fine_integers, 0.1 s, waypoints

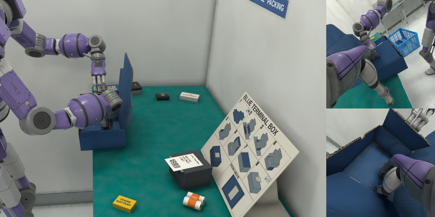R 407 -6 838, 1 -4 -100, -4 100 -4, 33, tips 15 23 124, 21 71 125, 4 71 125, -12 73 121. L 379 207 941, 0 -15 -99, -2 99 -15, 96, tips 15 24 116, 21 -118 117, 4 -118 117, -12 -119 114. Base. Camera 337 -1369 1646, 20 87 -45, 98 -19 6
40740,-622,83803,-606,31332,-586,3266,1535,2330,12383,2097,7051,12491,371,7142,12505,-1232,7269,12104,37933,20743,94083,387,-31323,2303,9600,1520,2419,11630,2146,-11761,11688,420,-11797,11714,-1247,-11901,11400,0,0,0

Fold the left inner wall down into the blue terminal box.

40630,-983,83188,-594,31363,-787,3370,1539,2287,12404,2099,7129,12510,369,7109,12454,-1229,7184,12099,38089,18419,94015,384,-31211,4044,9600,1512,1997,11857,2102,-10330,12499,425,-10499,12569,-1244,-10455,12113,71,11,-3
